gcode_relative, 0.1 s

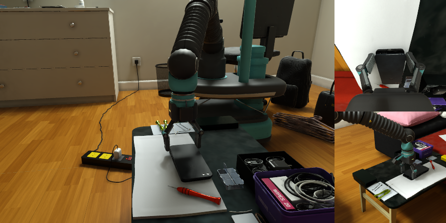R 355 686 27, 0 3 -100, -100 -6 -1, 77. Camera 478 1311 350, -12 -94 -32, -99 13 -2

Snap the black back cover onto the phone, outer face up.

G91 G1 X0.4 Y-0.3 Z-2.9 A0.0 B0.0 C0.0 S75.3
